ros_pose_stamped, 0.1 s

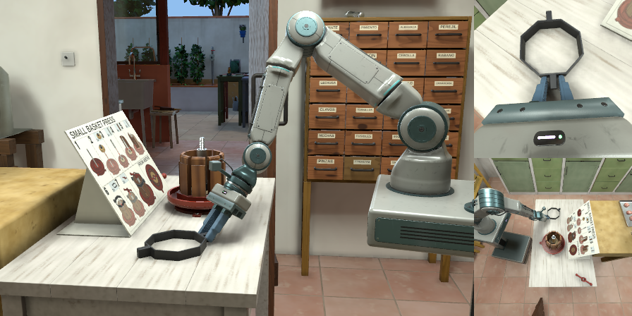R 542 259 19, 41 50 -76, 79 -61 3, 23. Base. Camera 103 1340 456, 31 -93 -21, -95 -32 0
pose: {position: {x: 0.5421, y: 0.2591, z: 0.0192}, orientation: {x: -0.841, y: -0.418, z: -0.314, w: 0.140}}
gripper: {position: 0.0228}
base: {forward: 0.0000, left: 0.0000, turn_left: 0.000}

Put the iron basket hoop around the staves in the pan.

pose: {position: {x: 0.5424, y: 0.2593, z: 0.0195}, orientation: {x: -0.847, y: -0.422, z: -0.295, w: 0.131}}
base: {forward: -0.0001, left: 0.0000, turn_left: 0.000}
